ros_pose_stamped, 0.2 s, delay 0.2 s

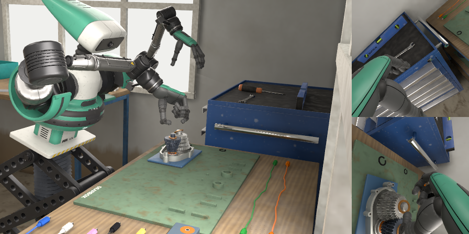R 502 -35 108, 41 -25 -88, 51 86 0, 24, tips 17 20 106, 17 74 108, 6 43 74, -10 41 66, -22 40 59. L 379 330 266, 0 0 -100, -100 0 0, 96, tips 15 12 123, 21 -106 124, 4 -106 125, -13 -107 122, -28 -104 102. Base. Camera 963 -1169 422, -37 90 -23, 92 39 5
right_pose: {position: {x: 0.5016, y: -0.0350, z: 0.1081}, orientation: {x: 0.258, y: 0.934, z: -0.069, w: 0.239}}
right_gripper: {position: 0.0238}
right_thumb: {thumb_x: 0.0166, thumb_y: 0.0200, thumb_z: 0.1064}
right_index: {index_x: 0.0166, index_y: 0.0742, index_z: 0.1079}
right_middle: {middle_x: 0.0065, middle_y: 0.0434, middle_z: 0.0741}
right_ring: {ring_x: -0.0101, ring_y: 0.0405, ring_z: 0.0657}
right_little: {little_x: -0.0217, little_y: 0.0395, little_z: 0.0594}
left_pose: {position: {x: 0.3794, y: 0.3297, z: 0.2657}, orientation: {x: 0.707, y: -0.707, z: 0.000, w: 0.000}}
left_gripper: {position: 0.0960}
left_thumb: {thumb_x: 0.0150, thumb_y: 0.0120, thumb_z: 0.1231}
left_index: {index_x: 0.0211, index_y: -0.1057, index_z: 0.1242}
left_middle: {middle_x: 0.0040, middle_y: -0.1062, middle_z: 0.1253}
left_ring: {ring_x: -0.0125, ring_y: -0.1069, ring_z: 0.1215}
left_little: {little_x: -0.0281, little_y: -0.1044, little_z: 0.1022}
base: {forward: 0.0000, left: 0.0000, turn_left: 0.000}

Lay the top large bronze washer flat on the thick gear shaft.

right_pose: {position: {x: 0.5100, y: -0.0405, z: 0.0917}, orientation: {x: 0.247, y: 0.935, z: -0.067, w: 0.246}}
right_thumb: {thumb_x: 0.0166, thumb_y: 0.0200, thumb_z: 0.1066}
right_index: {index_x: 0.0165, index_y: 0.0742, index_z: 0.1081}
right_middle: {middle_x: 0.0065, middle_y: 0.0436, middle_z: 0.0734}
right_ring: {ring_x: -0.0102, ring_y: 0.0407, ring_z: 0.0653}
right_little: {little_x: -0.0215, little_y: 0.0395, little_z: 0.0594}
left_pose: {position: {x: 0.3793, y: 0.3297, z: 0.2656}, orientation: {x: 0.707, y: -0.707, z: 0.000, w: 0.000}}
